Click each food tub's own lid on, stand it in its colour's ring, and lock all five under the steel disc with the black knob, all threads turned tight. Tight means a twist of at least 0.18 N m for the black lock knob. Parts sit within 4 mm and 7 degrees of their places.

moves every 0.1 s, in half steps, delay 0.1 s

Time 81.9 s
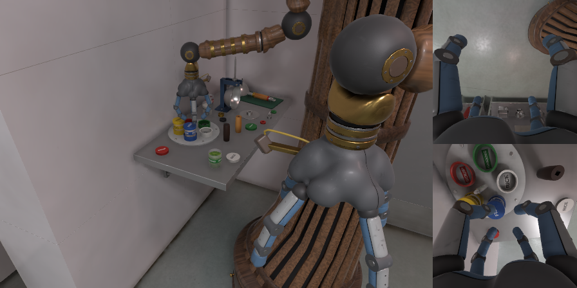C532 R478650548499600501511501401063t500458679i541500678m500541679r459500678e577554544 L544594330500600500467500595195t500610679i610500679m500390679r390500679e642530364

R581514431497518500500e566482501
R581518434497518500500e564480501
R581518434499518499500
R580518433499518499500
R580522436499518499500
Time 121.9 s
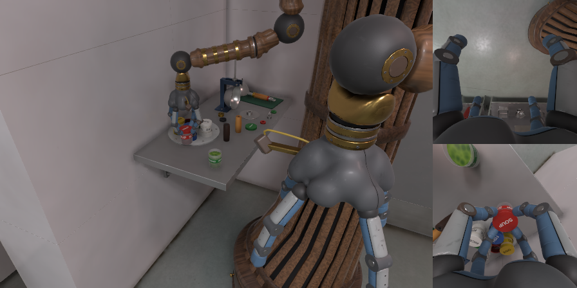C532 R469654528500600500414500550052t500465678i536500678m500538678r463500678e569555537 L544594330500600500467500595195t500610679i610500679m500390679r390500679e642530364

R500458508500492500500
R500440528500486500500
R498432551500480500500
R498438574500478500500
R498450588500476500500
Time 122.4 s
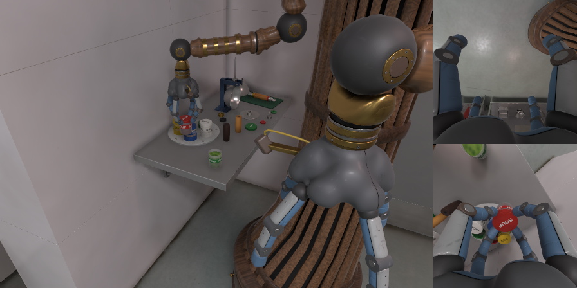C532 R468642534499600500409499541052t500465678i536500678m500538678r463500678e571555538 L544594329500600501467500595195t500610679i610500679m500390679r390500679e642530364

R497462595500476500500
R497470600500476500500
R497480603500476500500
R497488603500476500500
R495502602501476501500
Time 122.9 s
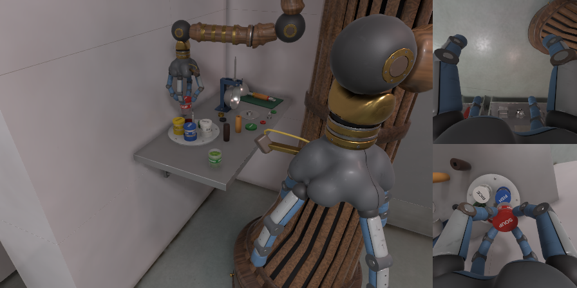C532 R467632560499600499402499518052t500465678i536500678m500538678r463500678e569555539 L544594330500600500467500595195t500610679i610500679m500390679r390500679e642530364

R497518598501476501500
R498546585501476501500i480500491m500478490
R499568566501478501500
R499574541504480501500
R500570520504482501500
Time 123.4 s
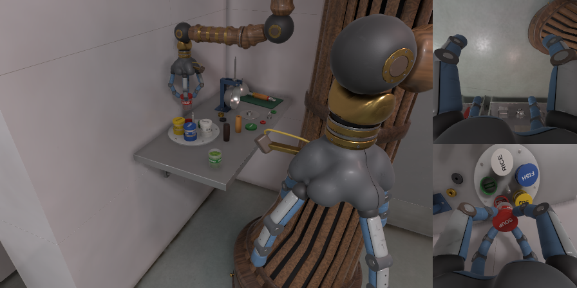C532 R466641585498600498400498495052t500465678i536500678m500538678r463500678e559556540 L544594330500600500467500595195t500610679i610500679m500390679r390500679e642530364

R503554506501490501500
R503534500501496501500
R503516500
hold
hold
